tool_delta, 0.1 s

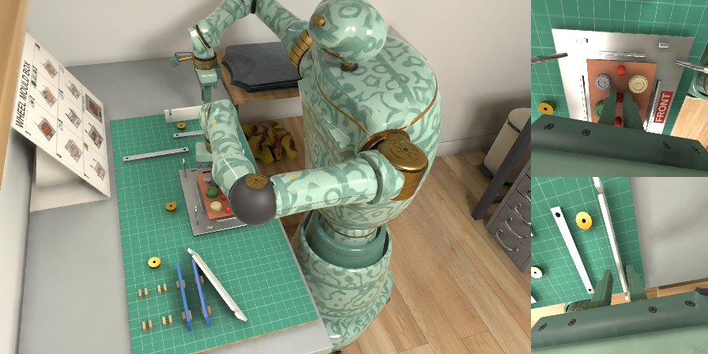R -132 792 1125, 0 100 0, -30 0 96, 24. L -70 828 811, -1 100 0, 99 1 12, 12. Base. Camera 867, 4 70 71, 100 -6 0

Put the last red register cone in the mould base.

R500500505 L500500500500500500510 B500500500
